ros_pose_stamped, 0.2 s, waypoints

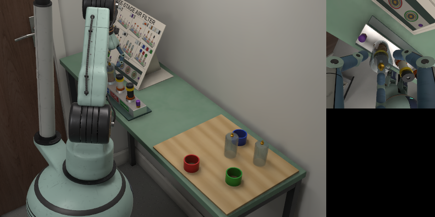R 299 491 976, 0 -1 -100, 11 -99 1, 54, tips 0 -35 146, 31 17 146, -30 18 146. Base. Camera -465 -1045 1991, 45 67 -59, 83 -56 -1
pose: {position: {x: 0.2992, y: 0.4908, z: 0.9756}, orientation: {x: 0.999, y: 0.053, z: -0.002, w: 0.005}}
gripper: {position: 0.0542}
thumb: {thumb_x: 0.0000, thumb_y: -0.0348, thumb_z: 0.1462}
index: {index_x: 0.0312, index_y: 0.0170, index_z: 0.1461}
middle: {middle_x: -0.0298, middle_y: 0.0185, middle_z: 0.1461}
base: {forward: 0.0000, left: 0.0000, turn_left: 0.000}

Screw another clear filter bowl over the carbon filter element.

pose: {position: {x: 0.2992, y: 0.4909, z: 0.9838}, orientation: {x: 0.998, y: 0.056, z: -0.002, w: 0.005}}
gripper: {position: 0.0545}
thumb: {thumb_x: 0.0000, thumb_y: -0.0346, thumb_z: 0.1462}
index: {index_x: 0.0313, index_y: 0.0172, index_z: 0.1460}
middle: {middle_x: -0.0300, middle_y: 0.0178, middle_z: 0.1461}
base: {forward: -0.0001, left: 0.0001, turn_left: 0.000}
